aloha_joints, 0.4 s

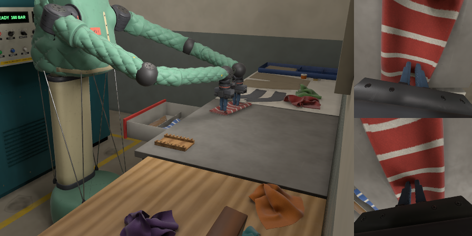R joints 62 -9 -79 58 58 -88 -15, 788 328 815, 1 0 -100, 99 -16 1, 11. L joints 54 55 -66 86 70 -81 -71, 812 474 815, 0 0 -100, -99 16 0, 12. Torso joints 755. Base. Camera 1506 -1450 1393, -48 82 -32, 86 51 2
[0.938, 0.965, -1.157, 1.502, 1.223, -1.420, -1.246, 0.11, 1.090, -0.164, -1.375, 1.018, 1.013, -1.529, -0.261, 0.10, 0.755, 0.000, 0.000, 0.000]

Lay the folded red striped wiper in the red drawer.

[0.914, 0.984, -1.154, 1.580, 1.212, -1.422, -1.148, 0.11, 1.074, -0.107, -1.379, 1.122, 1.015, -1.555, -0.256, 0.10, 0.755, 0.000, 0.000, 0.000]
